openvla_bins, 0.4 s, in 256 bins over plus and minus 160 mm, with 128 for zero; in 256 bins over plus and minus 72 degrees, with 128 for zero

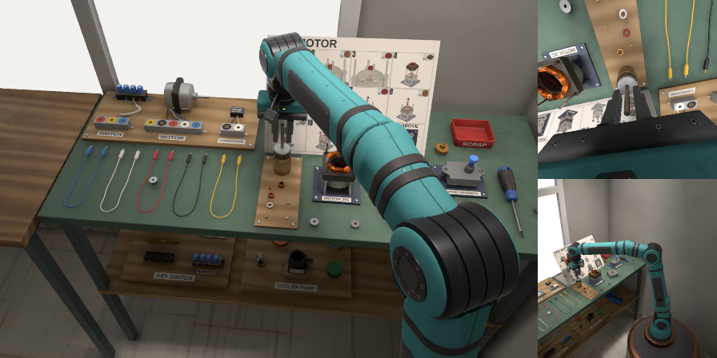R 32 -101 1108, 1 67 75, -100 -6 7, 21. Camera 882, -1 -67 -75

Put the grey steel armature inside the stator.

127 122 121 128 128 128 0
